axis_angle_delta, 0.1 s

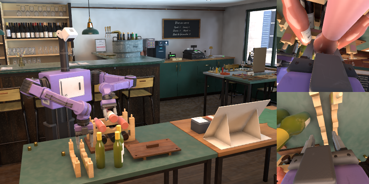R 613 -232 918, 1 0 -100, -42 -91 0, 61. L 506 44 980, 50 -22 -84, 40 92 -1, 54. Base. Camera 1741 -942 1507, -69 69 -22, 71 70 -2

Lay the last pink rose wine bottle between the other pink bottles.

right position: 0.0 0.0 -1.0; rotation: 0.95 0.32 0.00 0.5; gripper: 5.0
left position: -0.1 0.0 -0.6; rotation: 0.24 -0.97 0.09 0.3; gripper: 4.4
base: 0.0 0.0 0.0
